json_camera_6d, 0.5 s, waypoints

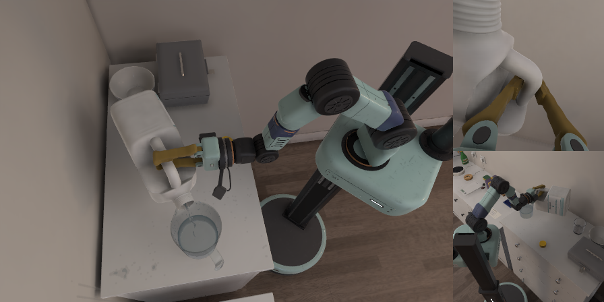R -137 19 619, -99 11 -10, 5 -37 -93, 16. Camera 832, 4 -49 -87
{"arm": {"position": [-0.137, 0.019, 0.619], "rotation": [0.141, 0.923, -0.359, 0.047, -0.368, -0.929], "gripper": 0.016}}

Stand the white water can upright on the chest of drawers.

{"arm": {"position": [-0.146, -0.008, 0.614], "rotation": [0.150, 0.868, -0.473, -0.022, -0.475, -0.880], "gripper": 0.000}}
